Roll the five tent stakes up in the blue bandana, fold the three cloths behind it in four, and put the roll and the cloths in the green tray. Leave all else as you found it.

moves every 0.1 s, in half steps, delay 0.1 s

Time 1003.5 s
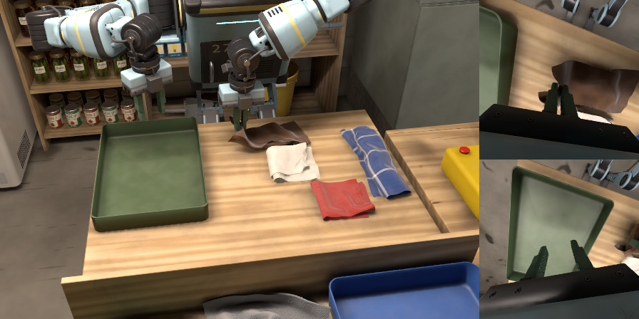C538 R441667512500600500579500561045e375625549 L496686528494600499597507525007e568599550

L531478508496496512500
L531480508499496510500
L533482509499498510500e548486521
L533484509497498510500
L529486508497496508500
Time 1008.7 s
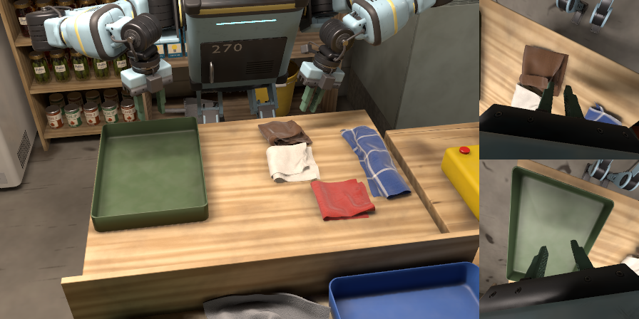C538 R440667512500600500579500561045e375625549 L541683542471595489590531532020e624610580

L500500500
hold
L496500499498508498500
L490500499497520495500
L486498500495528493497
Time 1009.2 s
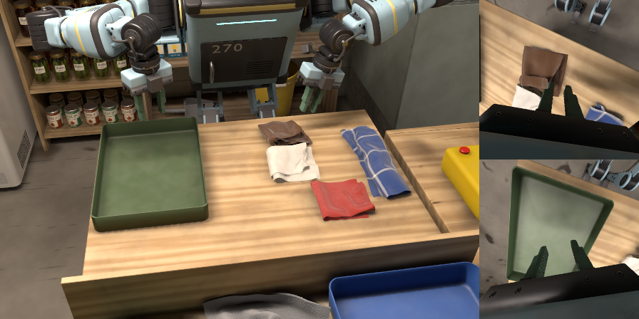C538 R441667512500600500579500561045e375625549 L541683542472595490591530528020e624610579

L486498500495530491500
L486498498495532489500
L486500498495532491500
L486498498495532491496
L486498498493530491500
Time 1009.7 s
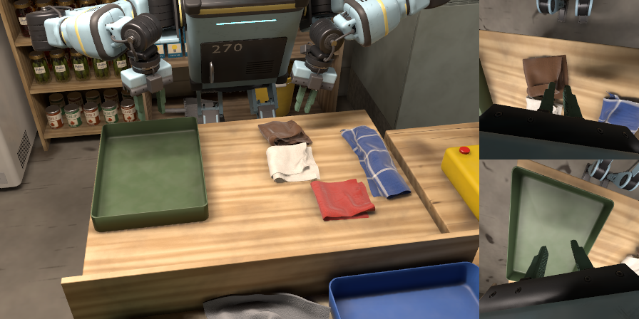C538 R441667512500600500579500561045e375625549 L537683542478597493598521496013e618609572

L486498498493530491500
L486500498495532491500
L486500498495532491497
L486500498495530491500e472490480
L486502496495530491500e470490480
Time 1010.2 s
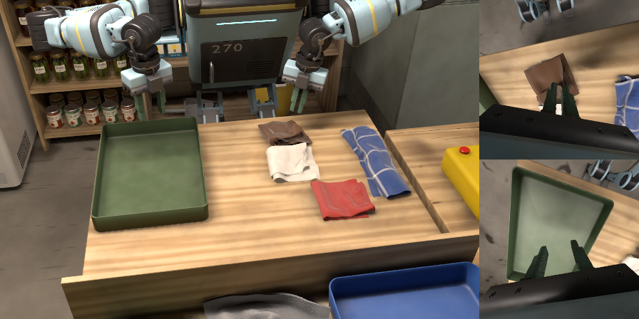C538 R441667512500600500579500561045e375625549 L533683541485599494594512467010e611607567

L484504496497530492500e474492480
L484508498499530492500
L486510498499530492500
L486510498499530492503
L484508496499530492500
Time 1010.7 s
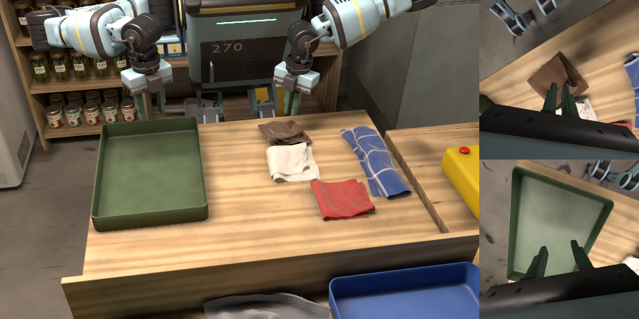C538 R441667512500600500579500561045e375625549 L529685540492600495581504441013e604606561

L484510496499530492495
L486510496499530492500
L486510496499530492500e472496484
L486510498499530492500
L486510498499530492500
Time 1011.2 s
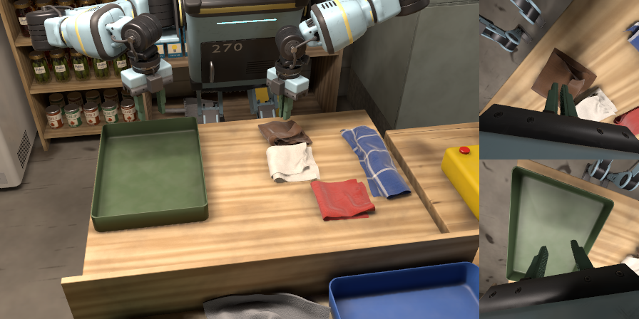C538 R441667512500600500579500561045e375625549 L525687539498600496563498422006e598607557

L486510496499530492500
L488506496499524494500
L494502497498512498504
L498500500500502500504
L500500500500500500496
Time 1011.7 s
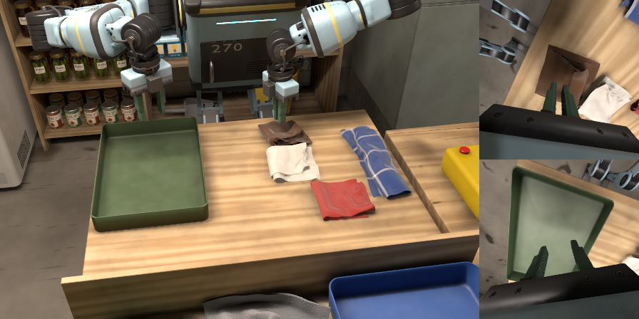C538 R441667512500600500579500561045e375625549 L522689539502600496547495412010e592608554

hold
hold
hold
L498514498
L497528495498500500500
L495532495
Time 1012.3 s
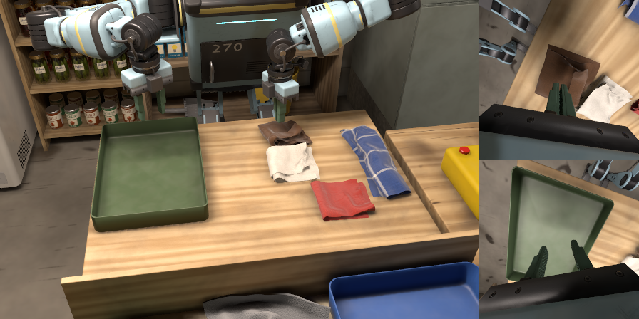C538 R441667512500600500579500561045e375625549 L522691538503600495546495412003e591609553

L495528495498500498500
L496522497
L498516500e493504495
L500512500e496502497
L500510500e498498500
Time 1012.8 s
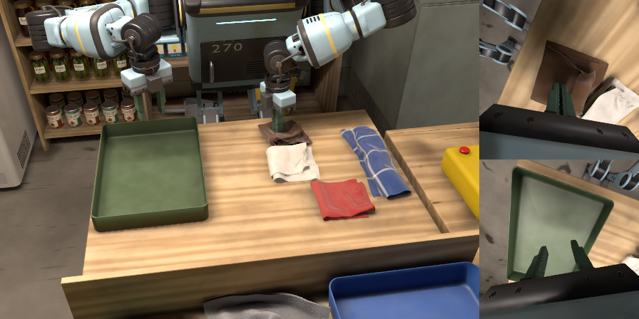C538 R441667512500600500579500561045e375625549 L521697538504600494546493412003e589612551

Le500500500
hold
hold
hold
hold
hold
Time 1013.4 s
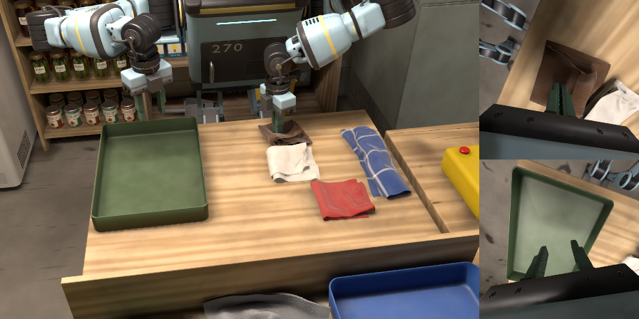C538 R441667512500600500579500561045e375625549 L521698538504600494546493412003e589612551

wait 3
L501502496500500500507
L503500494500500500512
L503500494
L503500494500500500505
L503500494
L505500495500500500506
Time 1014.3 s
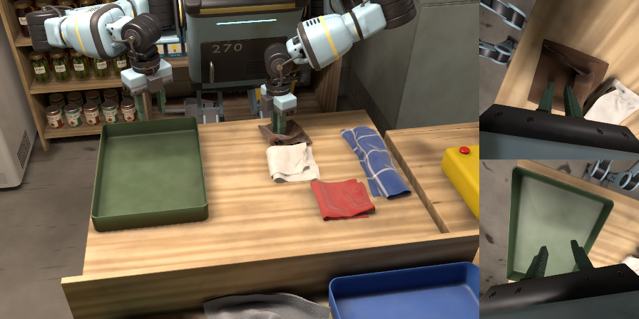C538 R441667512500600500579500561045e375625549 L522698536504600494546493412020e589612551

L505500495
L503500494500500500506
L503500494
L503500494500500500505
L503498494
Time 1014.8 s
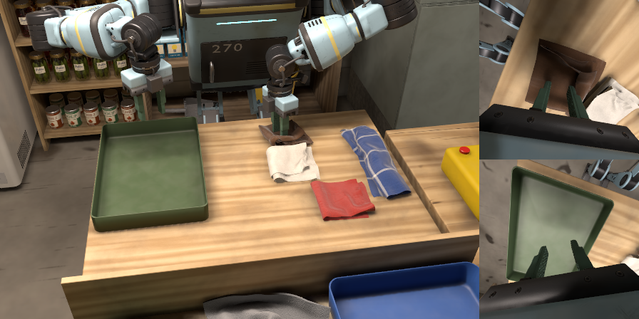C538 R441667512500600500579500561045e375625549 L523698535504600494546493412037e590612551

L503498494500500500506
L503500494
L503500494500500500505
L503500494
L503500494500498500506
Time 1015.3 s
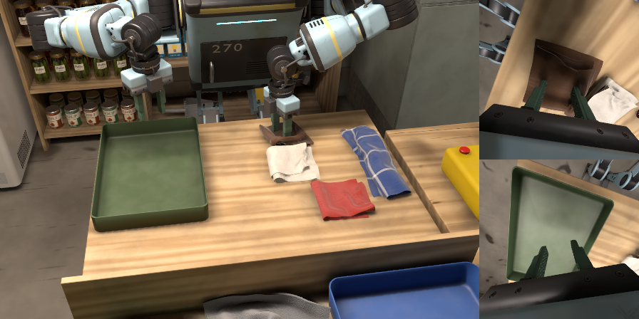C538 R441667512500600500579500561045e375625549 L524698533504600494546493412048e591613551

L503500494
L503500494500500500505
L503500494
L503500494
hold
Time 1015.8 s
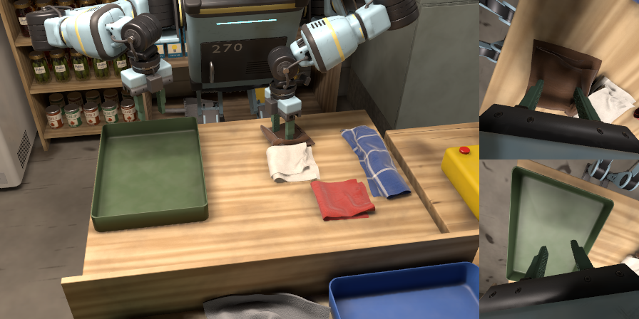C538 R441667512500600500579500561045e375625549 L524697532503600494547493412059e591613551

hold
hold
L500502500
hold
L500502500
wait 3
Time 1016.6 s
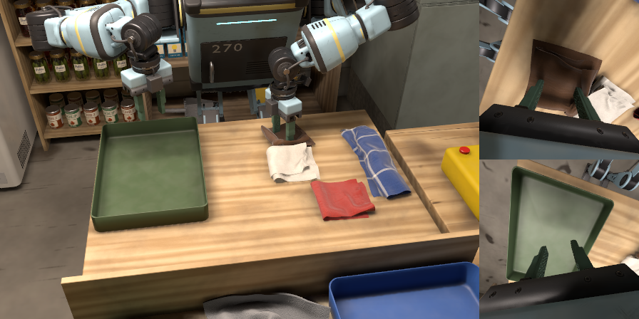C538 R441667512500600500579500561045e375625549 L524698531504600494547493412059e591613551

L500502500
hold
hold
hold
L500502500
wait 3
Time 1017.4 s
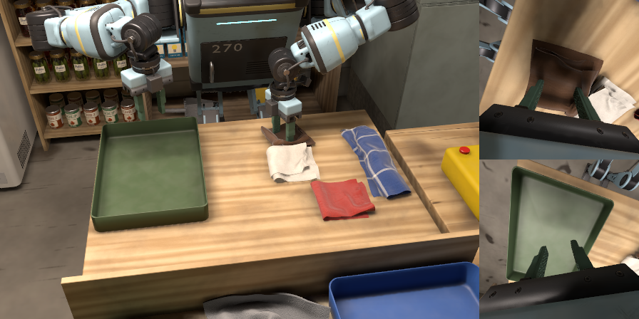C538 R441667512500600500579500561045e375625549 L524698531504600494547493412059e591613551

hold
L500500502500500500505
L499500504500500500509
L497500504
L497500504500500500505
L497500506
L497500506500500500505
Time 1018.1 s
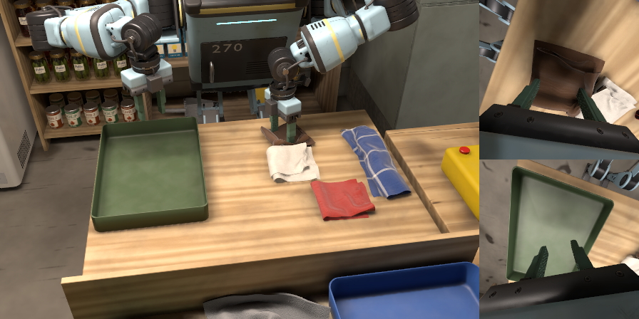C538 R441667512500600500579500561045e375625549 L524698532504600494547493412072e591613551

L497500504
L497500504500500500504
L497500506
L497500506500500500505
hold
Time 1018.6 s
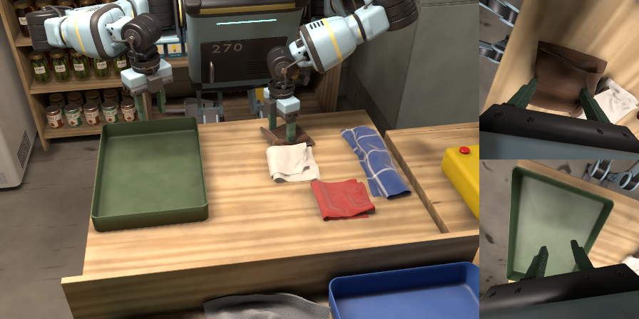C538 R441667512500600500579500561045e375625549 L523698533504600494547493412081e590613551

L497498504500500500504
hold
L497500504
hold
L500500502
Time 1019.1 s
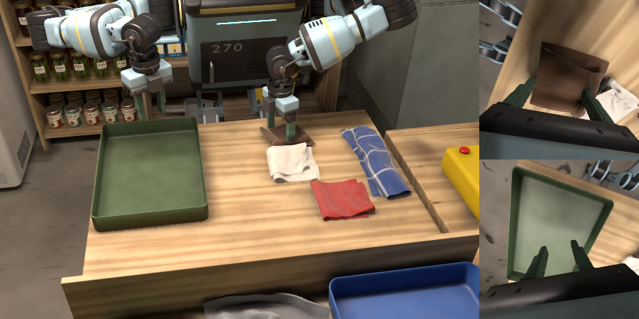C538 R441667512500600500579500561045e375625549 L523698535504600494547493412090e590613551

hold
hold
L500494498509500505500
L498488498519500511500
L498486498524500513500e522516505
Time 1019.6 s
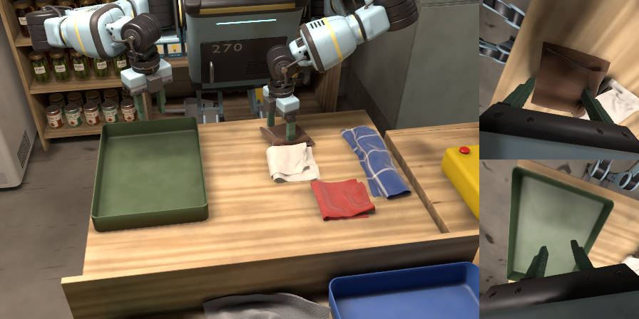C538 R440667512500600500579500561045e375625549 L522697534500600501547501412090e592615551

L498488498524500513492e520514505
L497492494517500508500e512512502
L497496490508500503483
L497498490504500503500
L497500490504500503492
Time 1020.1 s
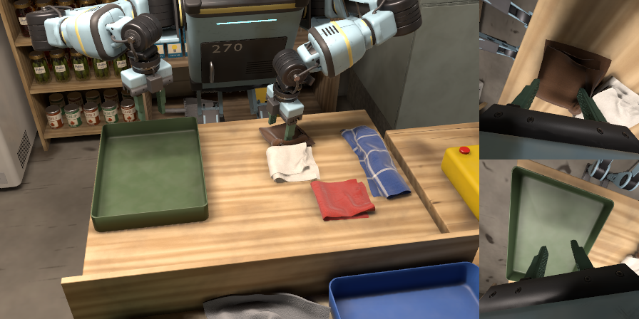C538 R441667512500600500579500561045e375625549 L522695533493599514546516413073e594617551

L500500488
L500500488502500500491
L499500490502500500500
L499502490
L499506494492500497500
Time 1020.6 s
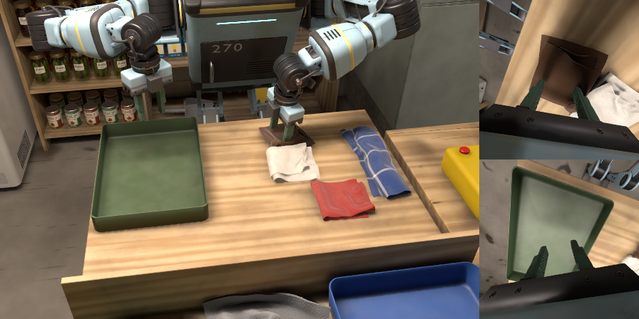C538 R441667512500600500579500561045e375625549 L522695530492598517546518413056e594619551

L500508498481500491500
L500508502477500489500
L500508500477500489500
L500508500479500489500
L500508500481500489500e476478497
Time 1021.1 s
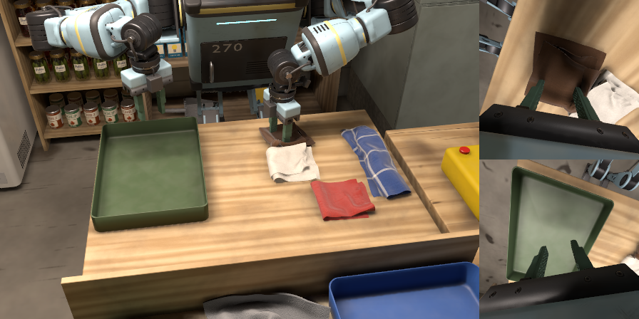C538 R441667512500600500579500561045e375625549 L522697529501600498547498412056e590614550

L500506500481500489500e474478496
L500504500483500492500
L500504500491500495500
hold
hold
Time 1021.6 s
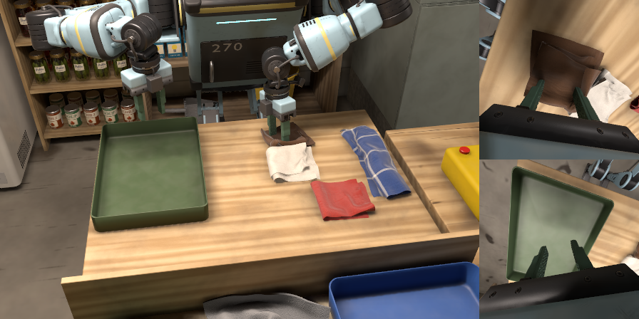C538 R441667512500600500579500561045e375625549 L522698529507599487546485413056e586611550

hold
L500502500500500500503
L500502502500500500507
L497502504502500500500
L497504504502500500504
L497504504
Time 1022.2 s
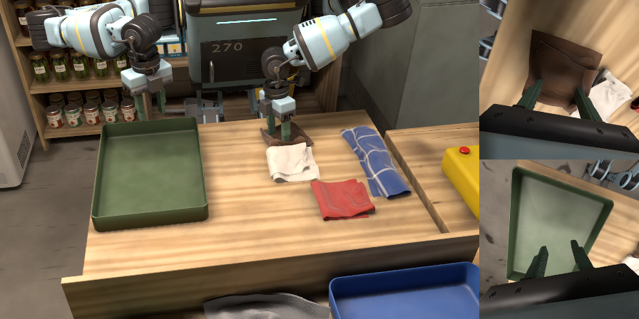C538 R441667512500600500579500561045e375625549 L521698530507599487546485413066e586611550

L497504506502500502504
hold
L499504504502500500500
hold
hold
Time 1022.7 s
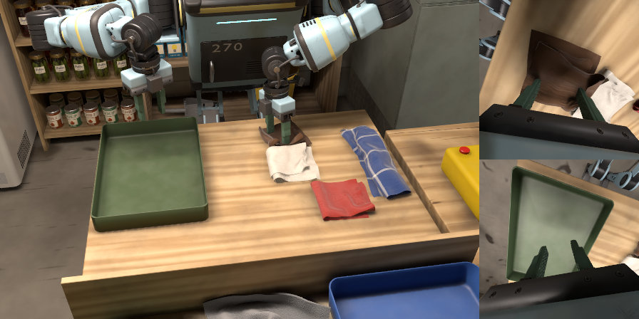C538 R441667512500600500579500561045e375625549 L521698531506599488547487413070e586611550

L500502502
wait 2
L498502502502500500504
L497502504502500500508
L497502506
L497502506502502500504
L497502506
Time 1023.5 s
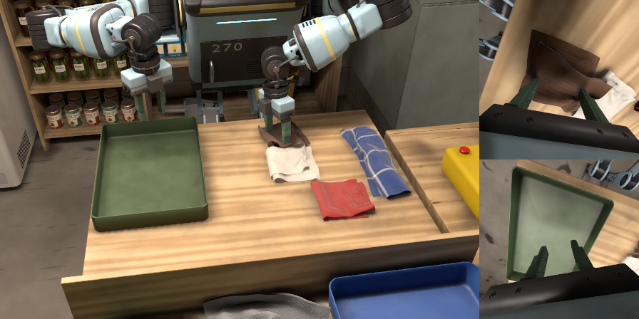C538 R441667512500600500579500561045e375625549 L521698531506599489547488413077e586611550

L499504504502500500505
L499502504
L497502504500500500504
L497502506500500500500
L497502506502500500504
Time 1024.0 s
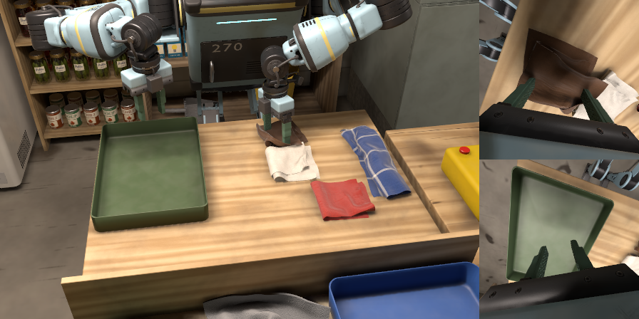C538 R441667512500600500579500561045e375625549 L520698532505599490546489412089e586612549

L497502506
L497504504502500500505
L497502504
L499502504
L499502504
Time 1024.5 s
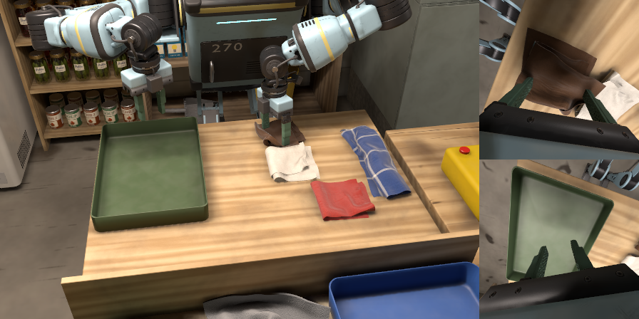C538 R441667512500600500579500561045e375625549 L519698534505600492546490412098e586612549

hold
hold
hold
L500502502500500502504
L499502504500500502507
L497502506502500500500
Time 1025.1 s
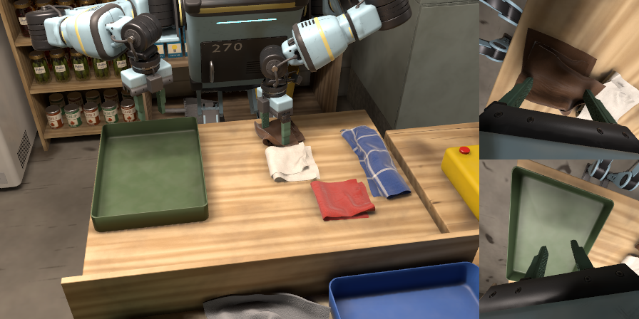C538 R440667512500600500579500561045e375625549 L519698534504600492547491412101e586612549

L497502506502500500504
L497502504
L497502504
hold
hold
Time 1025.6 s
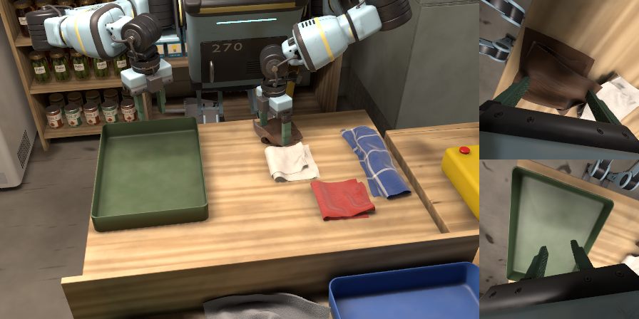C538 R441667512500600500579500561045e375625549 L519698535504600493547492412108e586613549

L500502500500500500500
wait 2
L500494498
L500488498e499486504
L503484496
L503482496500498500490
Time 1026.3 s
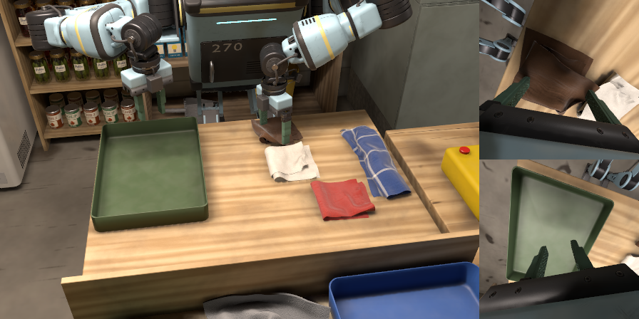C538 R440667512500600500579500561045e375625549 L519696535504600493547492412108e586611550

L507482495502490500500
L509480493502482502486
L511480491502478502500
L513480492502476502490
L513480494502478502500
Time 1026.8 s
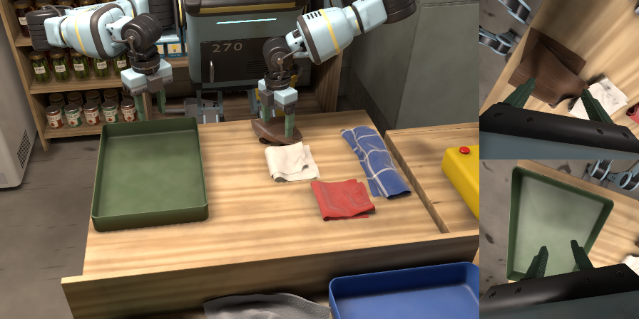C538 R441667512500600500579500561045e375625549 L521691533503600495560494420079e590609552

L513480494502478502491
L513480494502478502500
L513482494502478502500e509486511
L509488495502486500500
L502496498
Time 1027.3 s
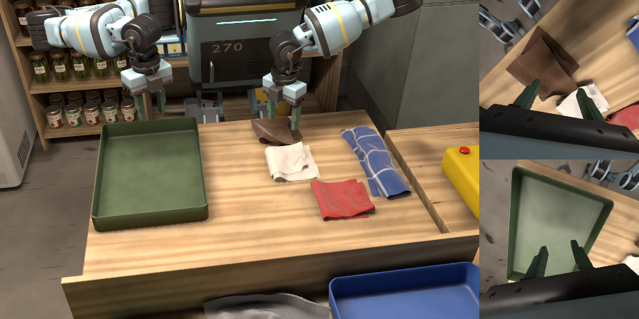C538 R441667512500600500579500561045e375625549 L525686532502600497574497433070e593606555

hold
hold
hold
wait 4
L503502496500488500494
L505506493500474502489
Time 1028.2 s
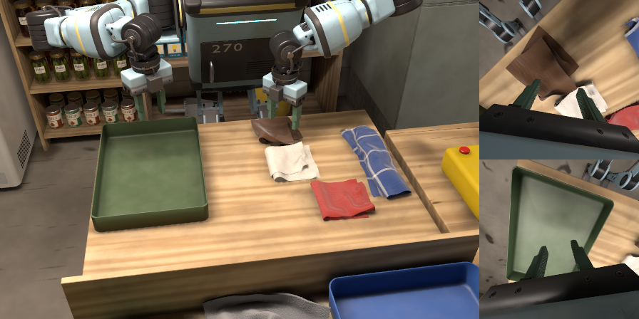C538 R441667512500600500579500561045e375625549 L525686532502600497576497435067e593606555

L505506491502470502500
L505506491502470502495
L505506491502470502500
L506506489502470502495
L506506489502472502500
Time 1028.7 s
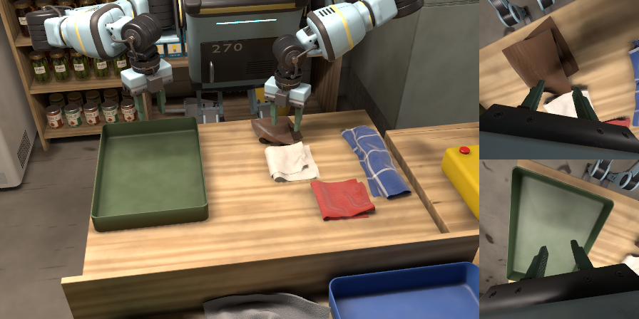C538 R441667512500600500579500561045e375625549 L526688529500600499591500460049e594607555

L505506491502472502495e500494502
L505506491502470502500e500494502
L505506491500470502500e502502500
L503510492500472500500e502506498
L503510492500474500496e498504498
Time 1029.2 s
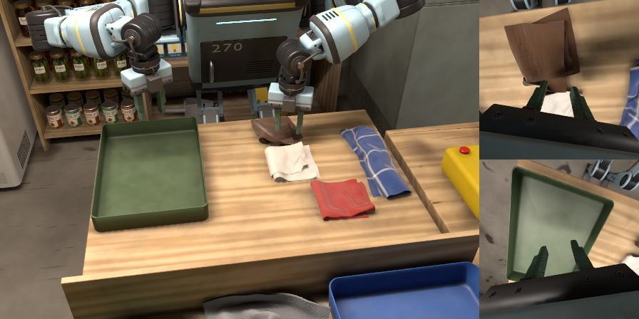C538 R441667512500600500579500561045e375625549 L527690526498600500599501486044e594608555

L503510494502472500500e498498500
L503510494500472500500e498498500
L503512494500472500500
L503512494500476500500
L503506496500486500500
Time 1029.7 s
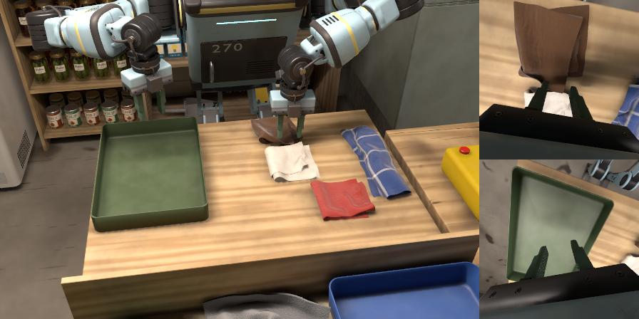C538 R441667512500600500579500561045e375625549 L528693525498600500599502511040e594608554

L500502498500494500497
L500500500
hold
hold
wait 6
L500508500
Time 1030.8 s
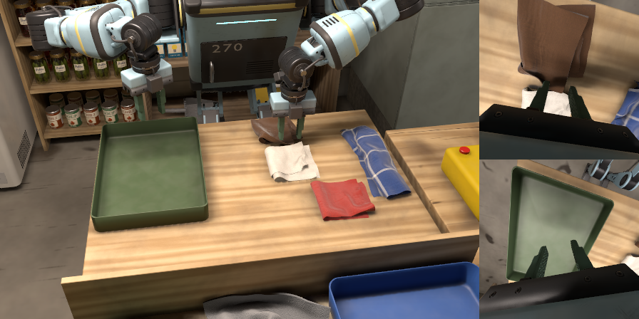C538 R441667512500600500579500561045e375625549 L528693525498600500599502514037e594608554

L502516502
L501520504
L500518502
L500516502
L500514500
